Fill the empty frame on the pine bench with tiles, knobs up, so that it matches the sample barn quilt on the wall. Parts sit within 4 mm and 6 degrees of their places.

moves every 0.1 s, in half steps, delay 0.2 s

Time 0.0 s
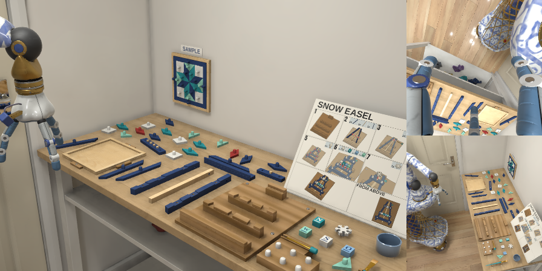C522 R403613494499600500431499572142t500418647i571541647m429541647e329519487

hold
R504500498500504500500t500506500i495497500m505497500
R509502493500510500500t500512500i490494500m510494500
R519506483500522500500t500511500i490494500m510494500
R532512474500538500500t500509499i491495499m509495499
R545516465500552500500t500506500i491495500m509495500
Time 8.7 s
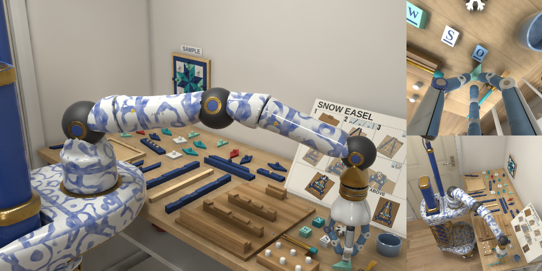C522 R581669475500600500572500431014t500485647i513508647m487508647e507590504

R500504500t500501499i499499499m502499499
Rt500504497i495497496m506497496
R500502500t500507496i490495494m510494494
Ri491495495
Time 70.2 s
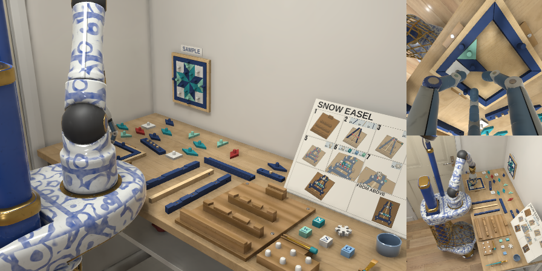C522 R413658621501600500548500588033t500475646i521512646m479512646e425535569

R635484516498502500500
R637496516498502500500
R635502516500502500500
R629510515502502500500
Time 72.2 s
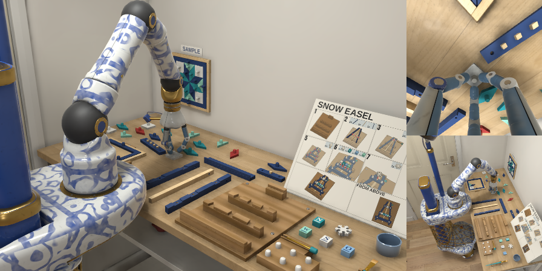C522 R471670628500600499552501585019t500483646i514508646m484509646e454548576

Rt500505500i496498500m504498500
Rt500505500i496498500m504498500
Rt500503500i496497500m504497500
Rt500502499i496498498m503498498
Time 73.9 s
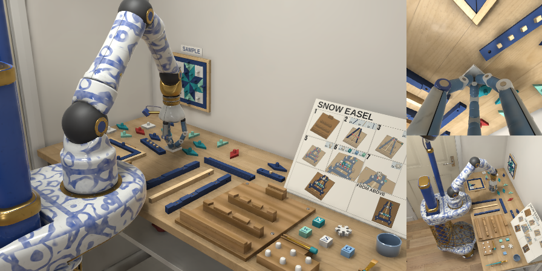C522 R469660628500600500552500585008t500489646i510506646m488507646e449541571

R373470503500498500500
R367482503
R365490503
R365498503498498502500
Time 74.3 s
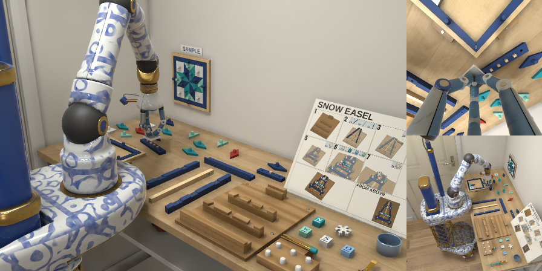C522 R445652629501600500552500586008t500489646i510506646m488507646e437535568

R365504505
R365510505
R367518503500498502500
R378528501
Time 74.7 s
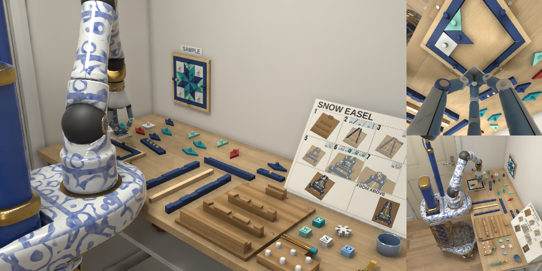C522 R417652629501600499551500586008t500489646i510506646m488507646e425536570

R392538502
R424548501
R454550501
R480542501
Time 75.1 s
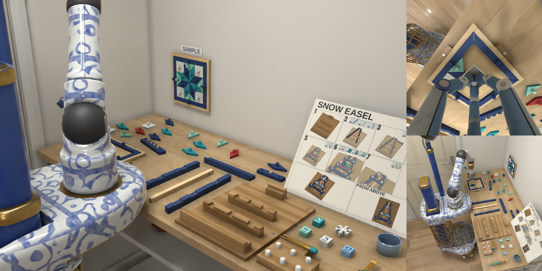C522 R393659629501600499550501587008t500489646i510506646m488507646e414541575

R494528500
R500514500
hold
hold
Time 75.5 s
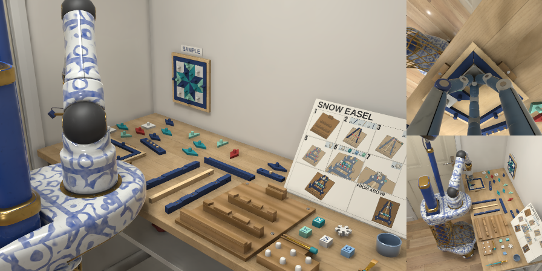C522 R389666629500600499550501586008t500489646i510506646m488507646e412545579

hold
R502500500
R502502500498498498500
R502506500
R502508500
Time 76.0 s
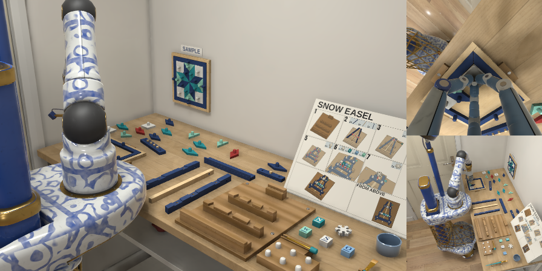C522 R389667629501600499550501587008t500489646i510506646m488507646e412545579

R502510498
R500512498
R496512498
hold
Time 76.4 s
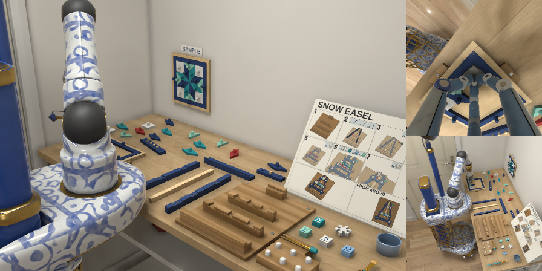C522 R389669629501600498549501587008t500489646i510506646m488507646e411546580

hold
R500500500
hold
Rt500504498i494497497m506496496
Rt500502499i498499499m503498499
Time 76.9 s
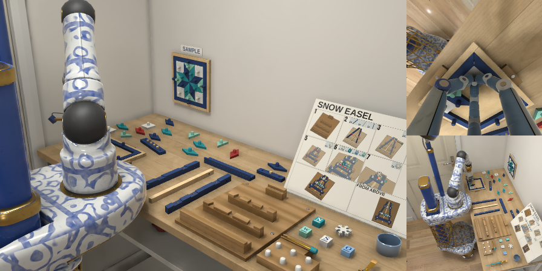C522 R389670629501600498549501587008t500489646i510506646m488507646e411547581

R500502500t500499500i501500500m500501500
Rt500499500i501501500m499501500
Rt500498500i502501500m498501500
Rt500497500i502501500m498501500
R500500500t500494500i505503500m496503500
R500488500t500488500i511506500m490506500
R502472500t500487501i511506501m490506501
R520452503t500493501i506503501m495502501
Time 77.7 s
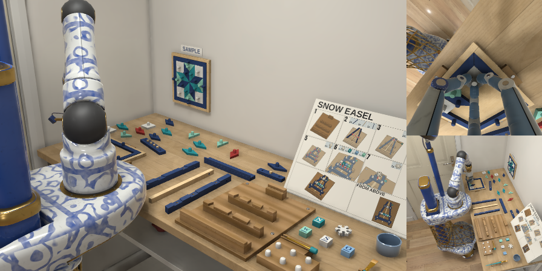C522 R389669629501600498549501587021t500481646i515509646m483510646e411546580

R544436507500498500500t500499500m500499500
R579438516500496500500t500502500m502499500
R611448522500494500500i499500500
R631464525500494500500
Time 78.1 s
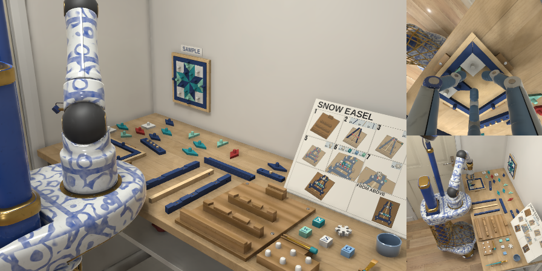C522 R398658631501600499548500588033t500475646i521512647m479512647e417540575

R637472526500494500500
R638482528500494500500
R638486528500494498500
R638490528500494498500
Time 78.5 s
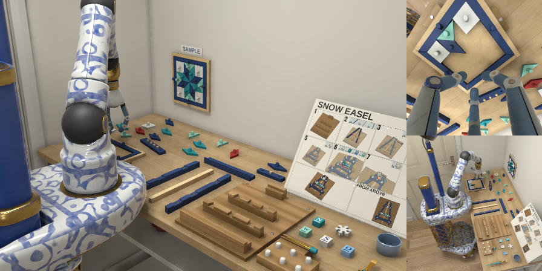C522 R421652636500600499544501590032t500476647i521512647m479512647e427538573

R639494526500492498500
R638498528500492500500
R638500528502494500500
R638504528502494498500
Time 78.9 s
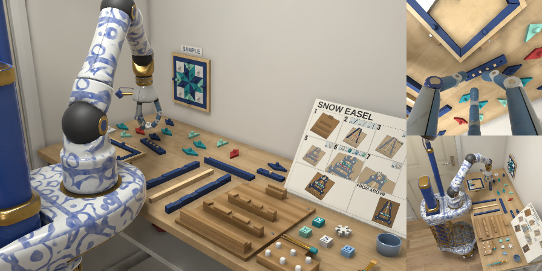C522 R450650642500600499540501592032t500476647i521512647m479512647e440542575

R639508526502494498500
R637512526500494498500
R637516526500494498500
R630522527502494498500
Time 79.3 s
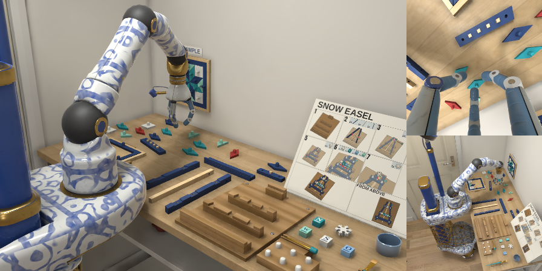C522 R482652649500600499535501594032t500476647i521512647m479512647e458554580

R623528525502494500500
R601534521
R577538517502496498500
R547534511
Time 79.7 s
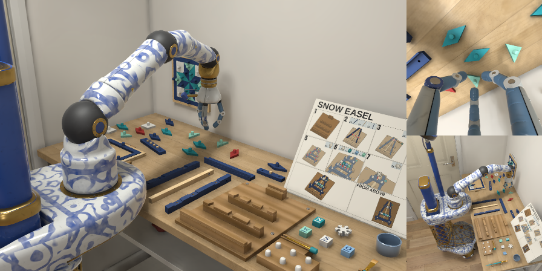C522 R508657654499600499531501595032t500476647i521512647m479512647e470575585

R522526506
R506516504
hold
hold
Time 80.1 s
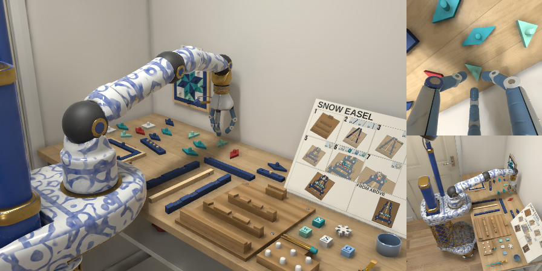C522 R514663655499600500530500595032t500476647i521512647m479512647e473585587

hold
R500514500t500502500i499499500m501499500
R500528500t500505500i496497500m504497500
R500536500t500505500
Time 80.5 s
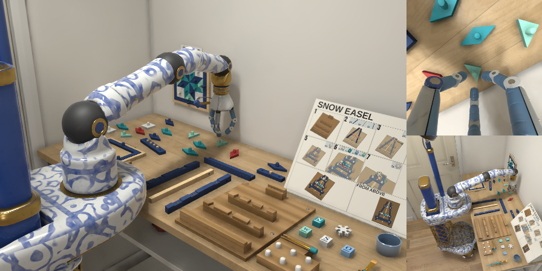C522 R514664656500600500530500595031t500477647i520512647m480512647e473586587

R500532500t500505500i495497500m504497500
R500524500t500505500i495498500m505497500
R502514500t500505500i495498500m505498500
Rt500505500i495497500m505498500
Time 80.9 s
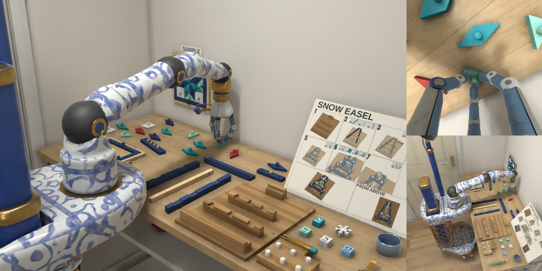C522 R514671656500600500530500595019t500483647i515509647m484509647e473589588

Rt500505500i495497500m505497500
Rt500505500i495497500m505497500
Rt500501499i498498498m502498498
Rt500504497i493496496m506496496
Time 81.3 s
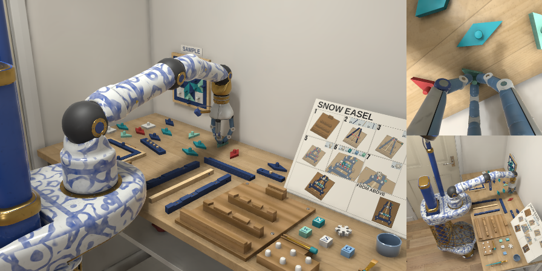C522 R514671656500600500530500595010t500488647i511507647m489507647e473590588

Rt500507496i491495494m509495494
hold
hold
Rt500506497m508496496
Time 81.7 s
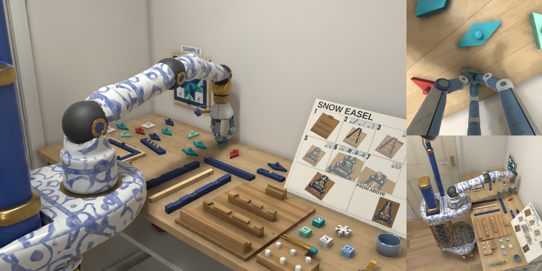C522 R514671656500600500530500595008t500488646i510506646m489506646e473590588

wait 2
R498486500
R498468500
R494446498
R482432493
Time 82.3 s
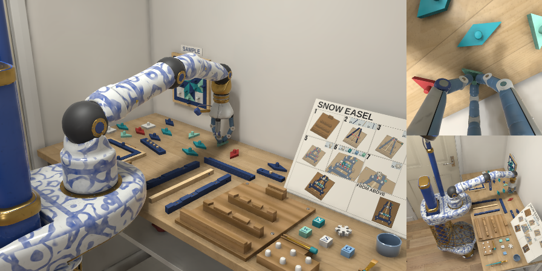C522 R514670656500600500530500595008t500488646i510506646m489506646e473589588

R449430480500498500500
R414440468
R387454456e455372457
R375468451498498502500
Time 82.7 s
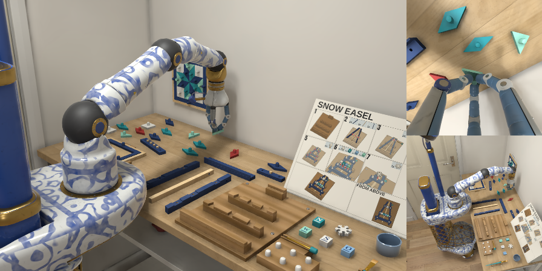C522 R504655652500600501529499596008t500488646i510506646m489506646e468568583

R371480451498496502500
R369486451
R369492451498498502500
R369498449498498502500
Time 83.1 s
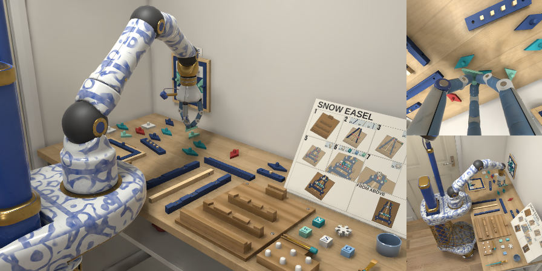C522 R478650641501600501527499596008t500488646i510506646m489506646e456547574

R369504451498498502500
R369508451498498502500
R369514451498498502500
R371520453498498502500
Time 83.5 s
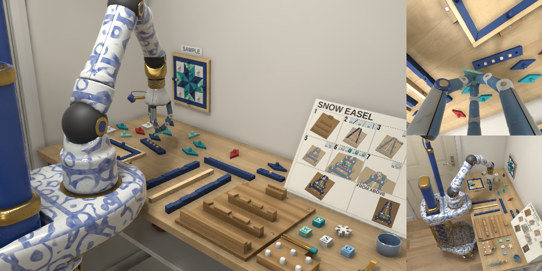C522 R455651632501600501526499596008t500488646i510506646m489506646e447538569

R379530455498498502500
R393538460
R422548468500498502500
R451554481500498502500
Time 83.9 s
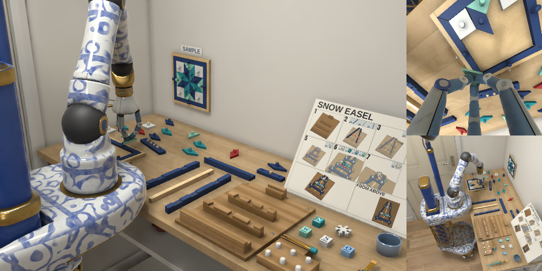C522 R427657621501600500525500597008t500488646i510506646m489506646e433534567

R479544490
R492530497
R500514500
hold
